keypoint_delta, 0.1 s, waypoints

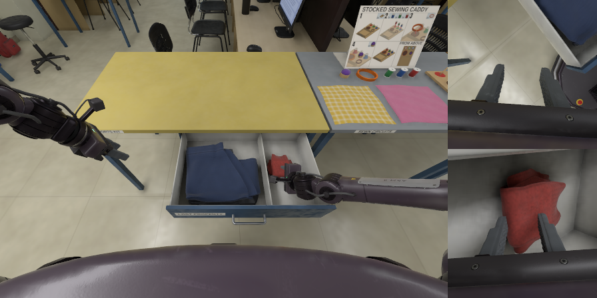R 262 693 352, 0 78 63, 0 -63 78, 39. L -323 451 304, 23 94 25, 72 1 -69, 47. Base. Head 0 55. Camera 740, 0 82 57, 100 0 0

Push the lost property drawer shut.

R500495488500498504499496503 L499500500501501499502501501 B500500500 E500499
